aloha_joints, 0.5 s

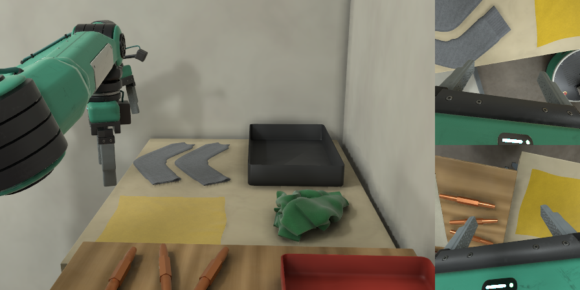R joints 112 16 -89 90 -69 97 -105, 550 5 1001, 0 0 -100, 0 100 0, 110. L joints 90 62 -62 85 88 -107 -18, 625 471 987, 16 -8 -98, -64 -77 -4, 110. Torso joints 455. Base. Camera 504 -876 1290, 26 92 -28, 96 -27 -1
[1.569, 1.074, -1.088, 1.476, 1.531, -1.868, -0.307, 1.00, 1.951, 0.287, -1.560, 1.563, -1.206, 1.689, -1.841, 1.00, 0.455, 0.000, 0.000, 0.000]

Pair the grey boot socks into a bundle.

[1.569, 1.075, -1.088, 1.477, 1.532, -1.869, -0.306, 1.00, 1.952, 0.288, -1.560, 1.565, -1.206, 1.689, -1.840, 1.00, 0.456, 0.091, 0.114, -0.012]
